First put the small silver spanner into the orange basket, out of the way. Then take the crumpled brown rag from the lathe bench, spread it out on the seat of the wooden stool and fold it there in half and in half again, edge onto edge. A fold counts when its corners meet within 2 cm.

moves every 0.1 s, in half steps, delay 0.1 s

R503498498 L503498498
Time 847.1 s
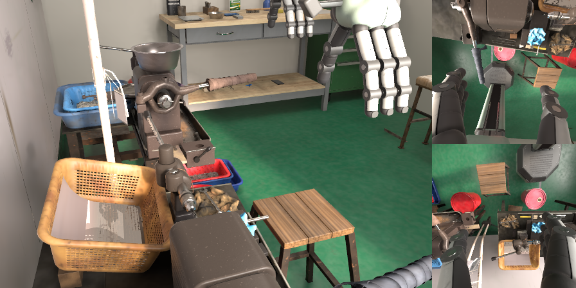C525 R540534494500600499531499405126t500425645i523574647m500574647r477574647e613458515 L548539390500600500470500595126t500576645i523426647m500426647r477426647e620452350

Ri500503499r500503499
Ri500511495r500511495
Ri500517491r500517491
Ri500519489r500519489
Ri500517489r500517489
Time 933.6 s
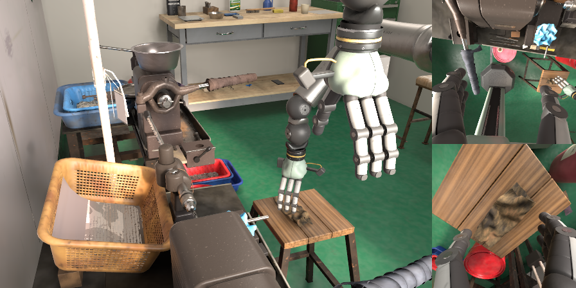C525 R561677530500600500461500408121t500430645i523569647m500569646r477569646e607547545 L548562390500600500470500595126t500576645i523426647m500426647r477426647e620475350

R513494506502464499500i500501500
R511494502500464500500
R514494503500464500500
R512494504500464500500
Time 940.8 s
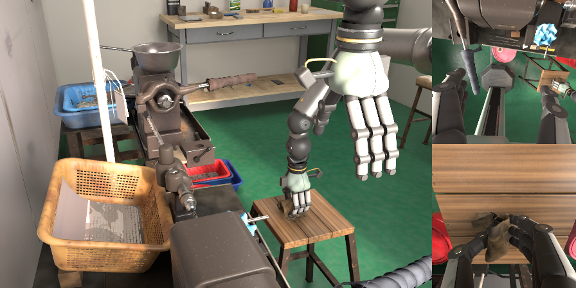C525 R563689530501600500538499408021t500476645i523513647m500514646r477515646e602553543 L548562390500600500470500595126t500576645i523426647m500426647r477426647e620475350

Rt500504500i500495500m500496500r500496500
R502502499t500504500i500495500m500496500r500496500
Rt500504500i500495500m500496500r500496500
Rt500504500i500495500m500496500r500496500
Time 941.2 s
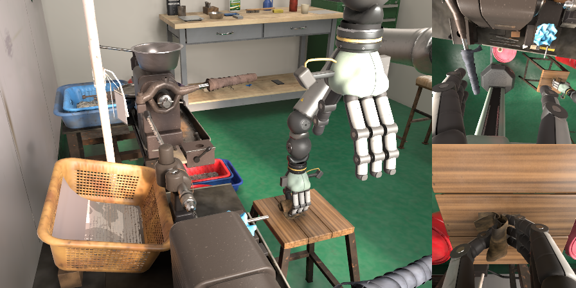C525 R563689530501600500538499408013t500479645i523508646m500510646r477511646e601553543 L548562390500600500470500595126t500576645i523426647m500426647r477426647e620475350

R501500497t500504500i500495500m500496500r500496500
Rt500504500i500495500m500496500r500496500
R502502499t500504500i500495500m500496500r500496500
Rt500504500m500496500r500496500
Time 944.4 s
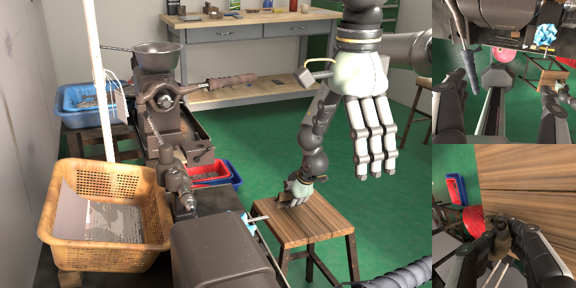C525 R560685536481587546533550420001t500486644i523497645m500505648r477501645e597559541 L548562390500600500470500595126t500576645i523426647m500426647r477426647e620475350

R507502488471500488500
R505502490468500487500
R504502491466500488500
R504500491466500488500
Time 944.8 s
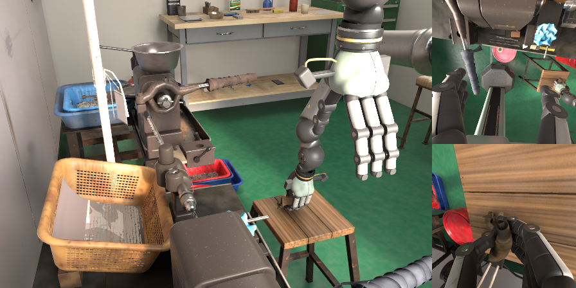C525 R562687532491597524536526411001t500486644i523497645m500505648r477501645e601553543 L548562390500600500470500595126t500576645i523426647m500426647r477426647e620475350

R505500492471498488500
R503500493475500490500
R504500495481500493500
R503498498490500495500
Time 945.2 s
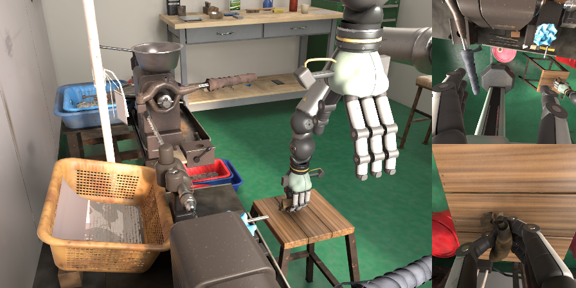C525 R562688530499600504538504407001t500486644i523497645m500505648r477501645e602552544 L548562390500600500470500595126t500576645i523426647m500426647r477426647e620475350

R502498499
hold
hold
hold
hold
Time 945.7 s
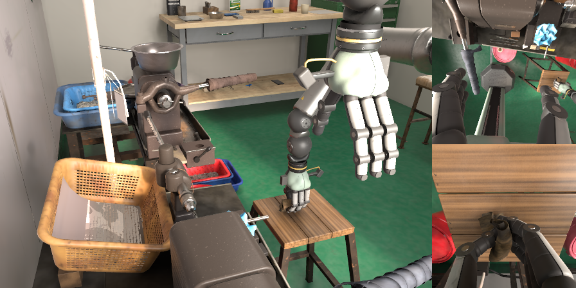C525 R563688530500600501538501407001t500486644i523497645m500505648r477501645e602552544 L548562390500600500470500595126t500576645i523426647m500426647r477426647e620475350

hold
R502500499
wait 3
R499484503
R498468508498500501500
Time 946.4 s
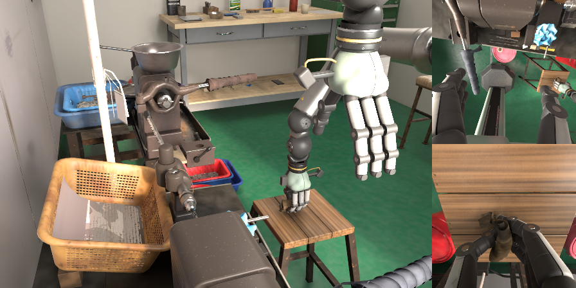C525 R563688530500600501538501407001t500486644i523497645m500505648r477501645e602553544 L548562390500600500470500595126t500576645i523426647m500426647r477426647e620475350

R494456520
R488452534499500503500
R481466552498500504500
R471484573497500507500
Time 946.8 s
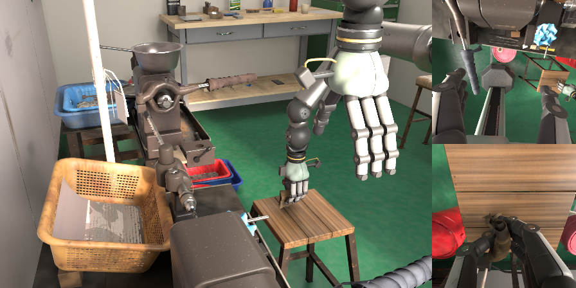C525 R561680534499600500538500407001t500486644i523497645m500505648r477501645e606547545 L548562390500600500470500595126t500576645i523426647m500426647r477426647e620475350

R466498581497498507500
R467500583497500507500
R472504575497500507500
R478512559499500506500
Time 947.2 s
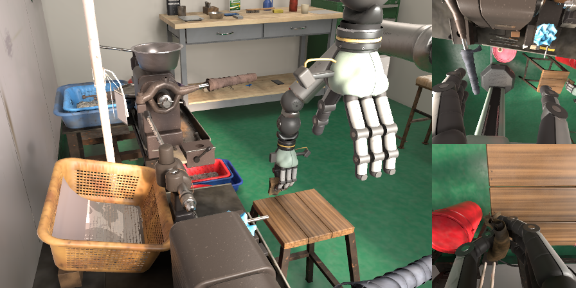C525 R553679552495600497538499408001t500486644i523497645m500505648r477501645e606548545 L548562390500600500470500595126t500576645i523426647m500426647r477426647e620475350

R488526536500500504500
R493538519
R499538506
R501528502
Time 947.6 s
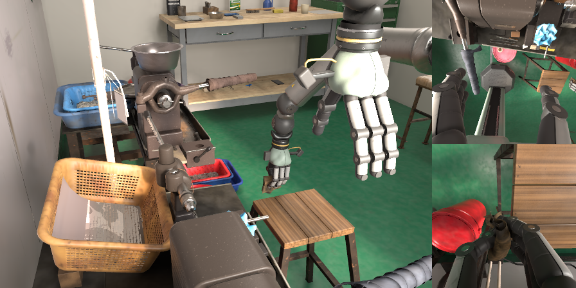C525 R550686561492600496538500408001t500486644i523497645m500505648r477501645e600555543 L548562390500600500470500595126t500576645i523426647m500426647r477426647e620475350

R502514499
hold
hold
R502496499
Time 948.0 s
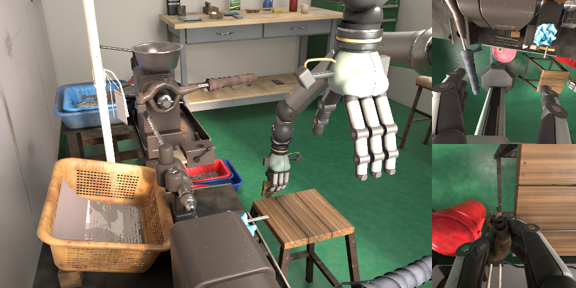C525 R550689561492600497538500408001t500486644i523497645m500505648r477501645e600557542 L548562390500600500470500595126t500576645i523426647m500426647r477426647e620475350

hold
hold
hold
R502496499
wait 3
R505498490
R509498480498500501500
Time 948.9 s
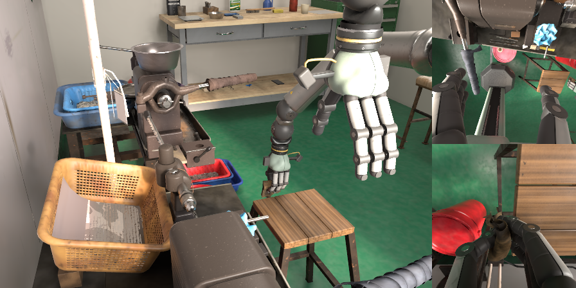C525 R550689560492600497538500408001t500486644i523497645m500505648r477501645e600556542 L548562390500600500470500595126t500576645i523426647m500426647r477426647e620475350

R510498475
R512498474
R513498473
R513498475
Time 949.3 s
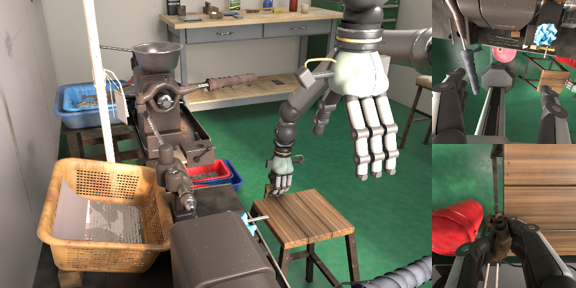C525 R552689555492600496538500408001t500486644i523497645m500505648r477501645e601554543 L548562390500600500470500595126t500576645i523426647m500426647r477426647e620475350

R513498473
R512498471
R514498470502500499500
R515496467501500497500
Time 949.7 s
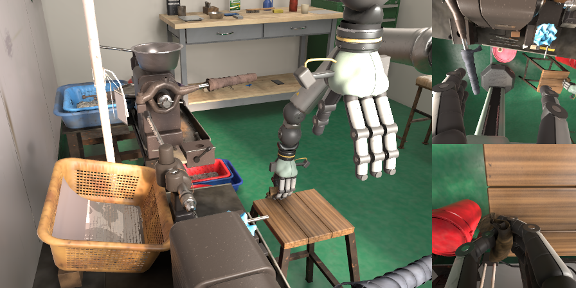C525 R555689549492600497538500408001t500486644i523497645m500505648r477501645e602553544 L548562390500600500470500595126t500576645i523426647m500426647r477426647e620475350

R517496463501500494500
R520496457503500493500
R519496452503500493500
R519496455503500493500
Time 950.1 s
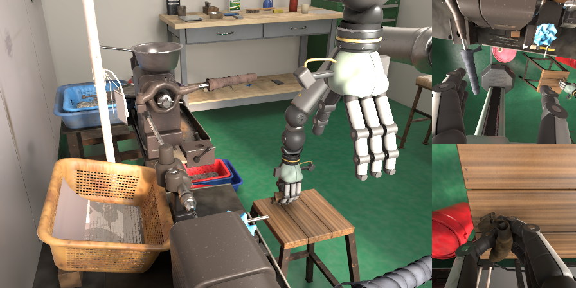C525 R558688540496600498538500408001t500486644i523497645m500505648r477501645e603552544 L548562390500600500470500595126t500576645i523426647m500426647r477426647e620475350

R515496464501500494500
R512496474502500496500
R506496484
hold
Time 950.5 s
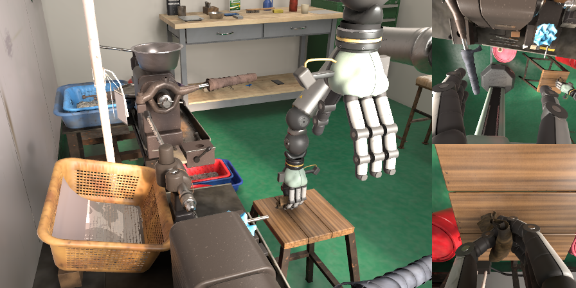C525 R561688534499600500538500408001t500486644i523497645m500505648r477501645e602552544 L548562390500600500470500595126t500576645i523426647m500426647r477426647e620475350

hold
R501498502
hold
hold
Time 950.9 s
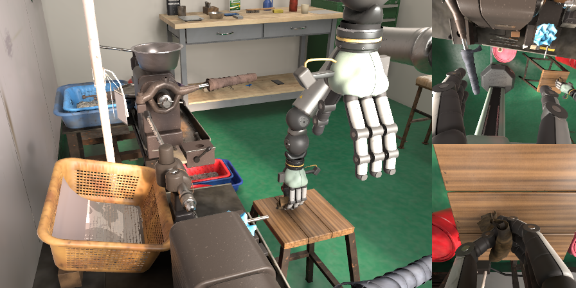C525 R561688534499600500538500408001t500486644i523497645m500505648r477501645e602552544 L548562390500600500470500595126t500576645i523426647m500426647r477426647e620475350

hold
R502500499
hold
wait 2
R506498491t500504498i500501500m500496497r500501500
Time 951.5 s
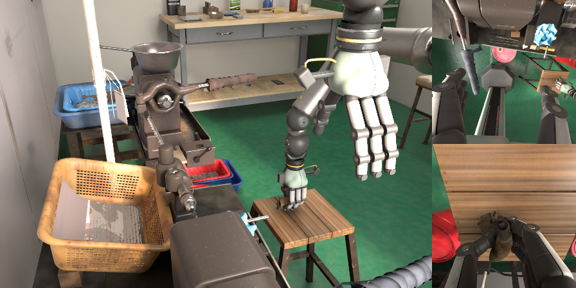C525 R561688534499600500538500408001t500486644i523497645m500505648r477501645e602552544 L548562390500600500470500595126t500576645i523426647m500426647r477426647e620475350

R508498486t500501499i500508501m500502498r500507501
R506496491t500497500i500516502m500508499r500513501
Rt500495501i500516501m500510499r500514501
R502498499i500512501m500509500
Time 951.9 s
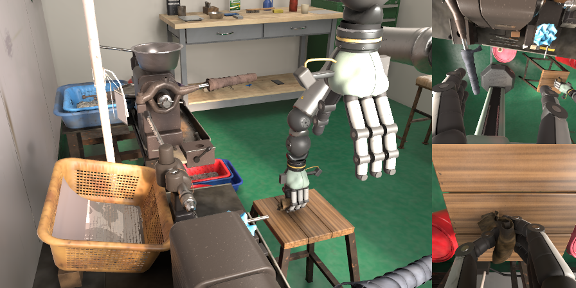C525 R562688532499600500538500408006t500486644i523507646m500509647r477509646e602552544 L548562390500600500470500595126t500576645i523426647m500426647r477426647e620475350

Ri500507500m500505500
Rt500499500i500502500m500501500r500501500
R502498496t500497500i500504500m500503500r500503500
R503498493t500494500i500507500m500506500r500506500
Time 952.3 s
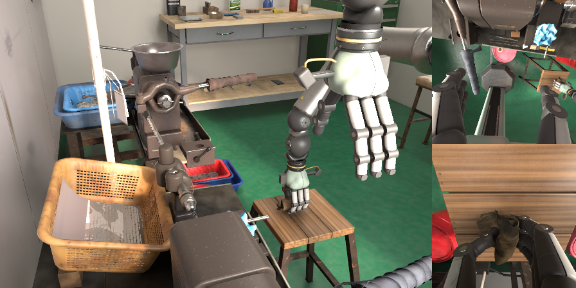C525 R562688532499600500538500408016t500482645i523516646m500516646r477516647e602552544 L548562390500600500470500595126t500576645i523426647m500426647r477426647e620475350

R505496492t500490500i500510500m500510500r500510500
R505496492t500488500i500512500m500511500r500512500
R505496492t500487500i500512500m500512500r500512500
R505498492i500509500m500509500r500509500
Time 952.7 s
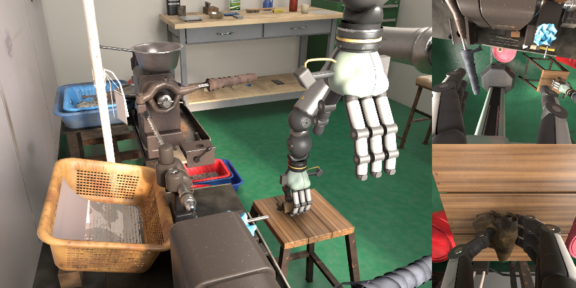C525 R562688530499600500538500408035t500473645i523526647m500526647r477526647e602552544 L548562390500600500470500595126t500576645i523426647m500426647r477426647e620475350

R505498492
R505496492
R505496492
R505496492
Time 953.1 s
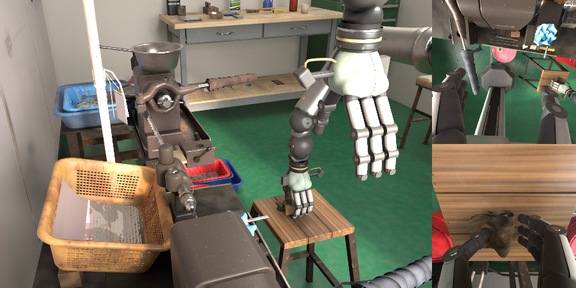C525 R563688529499600500538500408049t500466645i523533647m500533647r477533647e603552544 L548562390500600500470500595126t500576645i523426647m500426647r477426647e620475350

R503498493
hold
R502494499
R502486499
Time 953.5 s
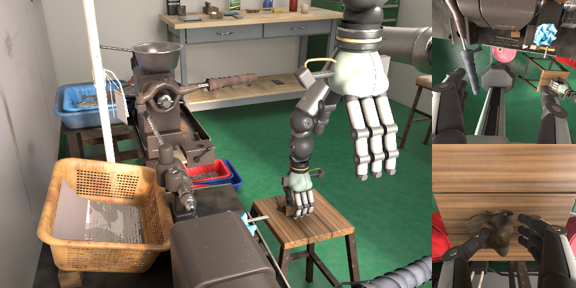C525 R563688528499600500538500408050t500465645i523533647m500533647r477533647e603552544 L548562390500600500470500595126t500576645i523426647m500426647r477426647e620475350

R502474499
R502466499
R503468501
R503474498
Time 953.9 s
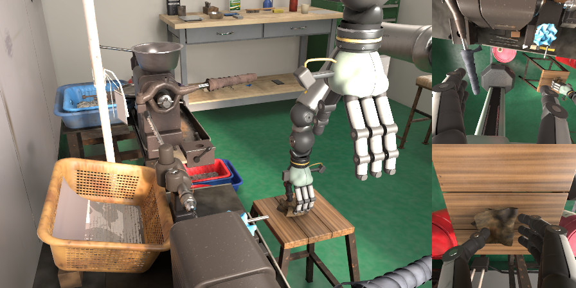C525 R563682528499600500538500408050t500465645i523533647m500533647r477533647e605548545 L548562390500600500470500595126t500576645i523426647m500426647r477426647e620475350

R502484499
R502492499
hold
hold
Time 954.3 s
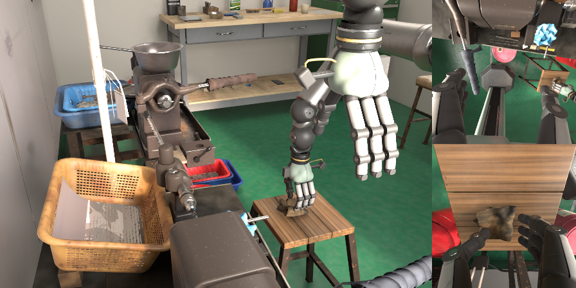C525 R563680528499600500538500408050t500465645i523533647m500533647r477533647e606546545 L548562390500600500470500595126t500576645i523426647m500426647r477426647e620475350

hold
R502498503498496501500t500496500i500504500m500504500r500504500
R503496508497490502500t500493500i500507500m500507500r500507500
R502492515494482506500t500489500i500510500m500510500r500510500
R501488521491476508500t500488500i500512500m500512500r500512500
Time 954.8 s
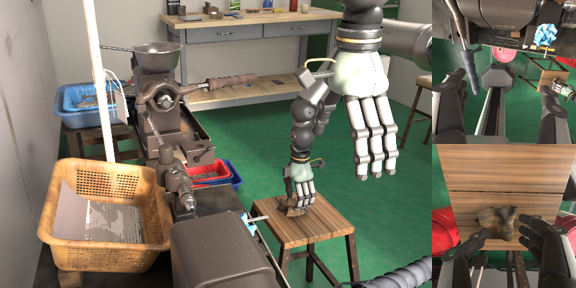C525 R563679529498600498543499410057t500462645i523537647m500537647r477537647e607545546 L548562390500600500470500595126t500576645i523426647m500426647r477426647e620475350

R502486525491472508500t500487500i500512500m500512500r500512500
R499486529490468511500t500487500i500512500m500512500r500512500
R500488531489466512500t500487500i500512500m500512500r500512500
R502490529489468512500t500487500i500512500m500512500r500512500
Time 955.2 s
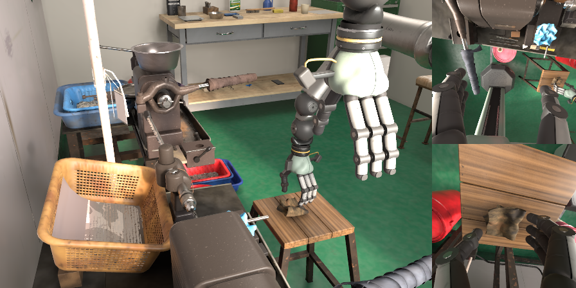C525 R563677534493599491560496420082t500450645i523549647m500549647r477549647e610541546 L548562390500600500470500595126t500576645i523426647m500426647r477426647e620475350

R501490528488468510500t500489500i500510500m500510500r500510500
R502494529488468510500
R500496531486468511500
R500498531485468510500
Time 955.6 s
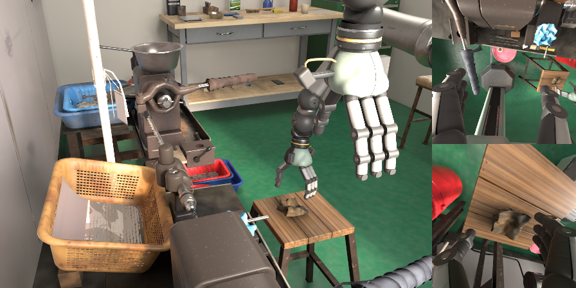C525 R563676541490597479578495438106t500437645i523562647m500562647r477562647e611539546 L548562390500600500470500595126t500576645i523426647m500426647r477426647e620475350

R501502528485468510500
R499506529485468510500
R499508529484470508500
R501510528482470509500
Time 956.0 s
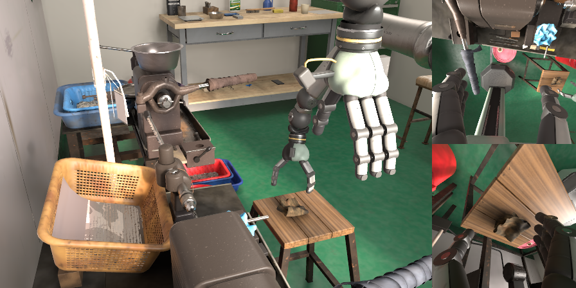C525 R563677548490592463593495463109t500436645i523562647m500562647r477562647e607546546 L548562390500600500470500595126t500576645i523426647m500426647r477426647e620475350

R500512531482470509500
R499512529481472507500
R499510524483474506500
R500508522487476506500
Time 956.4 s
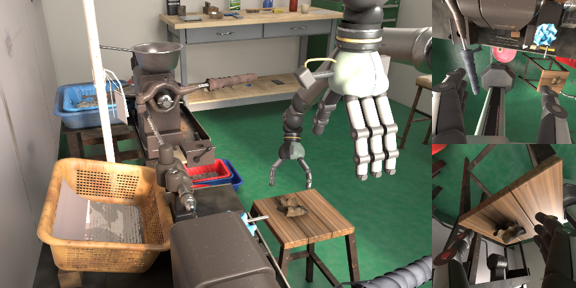C525 R562679553494586450598497482109t500435645i523562647m500562647r477562647e603555544 L548562390500600500470500595126t500576645i523426647m500426647r477426647e620475350

R501506516492484505500
R503502508493490504500
R502500503
hold
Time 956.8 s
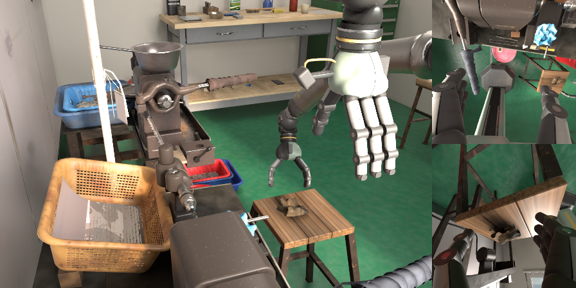C525 R562681557498582443600500496109t500435645i523562647m500562647r477562647e600566541 L548562390500600500470500595126t500576645i523426647m500426647r477426647e620475350

hold
hold
hold
R502494496503504498500t500503500i500499500m500499500r500499500
R502490492505510497500t500506500i500496500m500496500r500496500
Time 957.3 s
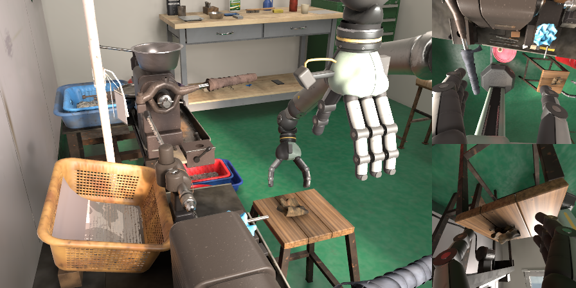C525 R562681557498582442600500496109t500435645i523562647m500562647r477562647e600567540 L548562390500600500470500595126t500576645i523426647m500426647r477426647e620475350

R501486487508516495500t500509500i500492500m500492500r500493500
R503486482513522494500t500511500i500490500m500490500r500490500
R503482479516528492500i500489500m500489500r500489500
R504480476517530489500t500506500i500489500m500489500r500489500
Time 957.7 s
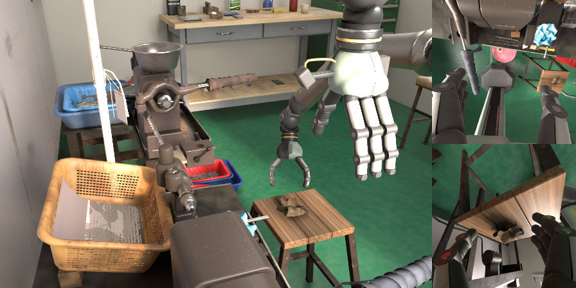C525 R562679555495585448599497484095t500443645i523556647m500556647r477556647e602557543 L548562390500600500470500595126t500576645i523426647m500426647r477426647e620475350

R503480475517530489500t500505500i500489500m500489500r500489500
R501480476517530489500t500505500i500489500m500489500r500489500
R502480477517530489500t500507500i500489500m500488500r500489500e523468507
R502480477517532489500t500508500i500488500m500488500r500488500e525476506
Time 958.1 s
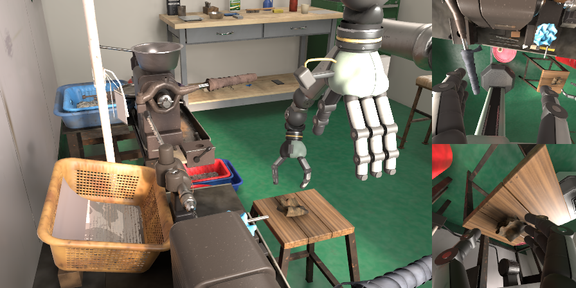C525 R562675550491593464591492459074t500450645i523541647m500541647r477542647e609543546 L548562390500600500470500595126t500576645i523426647m500426647r477426647e620475350

R502484477515532490500t500509500i500495500m500495500r500495500
R502488477515532490500t500509500i500495500m500495500r500495500
R501492476515532490500t500510500i500497500r500496500
R502494477512532490500t500510500
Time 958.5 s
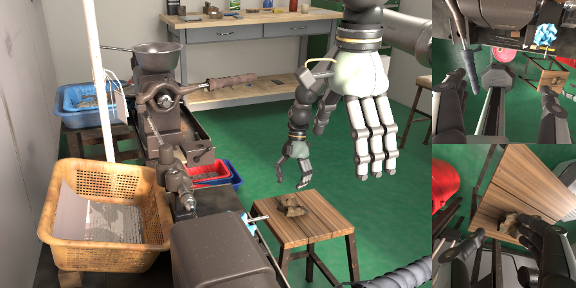C525 R562672545491597477577492437056t500459645i523533647m500533647r477534647e613539547 L548562390500600500470500595126t500576645i523426647m500426647r477426647e620475350

R503498475511532491500t500506499i500495499m500495499r500495499
R503500475511534491500t500501500i500499500m500499500r500499500
R503504475511534491500t500502500
R502506477510534494500t500502500i500501500m500501500r500501500
